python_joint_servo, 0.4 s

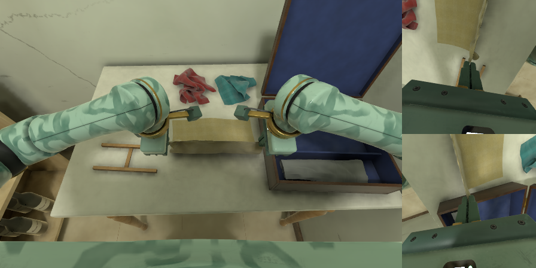R joints 57 43 -67 132 96 -125 31, 383 -162 131, 24 0 -97, 97 -1 24, 2. L joints 56 29 -68 126 98 -137 42, 386 95 128, 25 -1 -97, -97 1 -25, 1. Torso joints 344. Base. Head 0 58. Camera 132 0 566, 53 0 -85, 0 -100 0
right.servo_j([0.998, 0.758, -1.169, 2.305, 1.668, -2.189, 0.548])
right.gripper.move(0.002)
left.servo_j([0.980, 0.507, -1.182, 2.206, 1.708, -2.393, 0.730])
left.gripper.move(0.001)
torso.move(0.344)
base.move(0.000, 0.000, 0.000)
head.move(0.001, 1.012)

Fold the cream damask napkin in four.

right.servo_j([0.955, 0.768, -1.198, 2.334, 1.642, -2.179, 0.571])
right.gripper.move(0.003)
left.servo_j([0.927, 0.514, -1.202, 2.236, 1.687, -2.405, 0.759])
left.gripper.move(0.002)
